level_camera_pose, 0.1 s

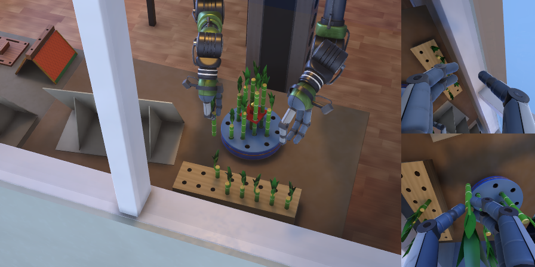R 14 1403 1279, 14 99 -4, 30 0 95, 6, tips 0 -13 145, 12 12 146, -12 9 147. L 210 1214 1016, -28 84 -47, -61 -53 -59, 34, tips 0 26 145, 12 -24 146, -12 -25 147. Base. Camera 1602, -1 76 65, 100 2 0
R504851570514599496530500595006t500500500i500500500m500500500 L552804504472584453439447441034t500500500i500500500m500500500 B500500500

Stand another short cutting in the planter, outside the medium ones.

R509853583514599497528499596003t500501500i500499500m500498500
